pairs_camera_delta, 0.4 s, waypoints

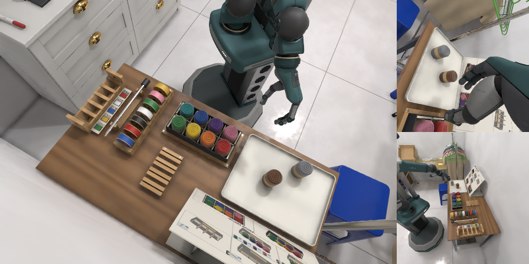R 217 -63 724, -40 55 73, 58 77 -26, 56, tips 16 11 125, 22 82 125, 4 82 125. Base. Camera 1632, 7 -38 -92

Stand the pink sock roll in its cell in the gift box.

done
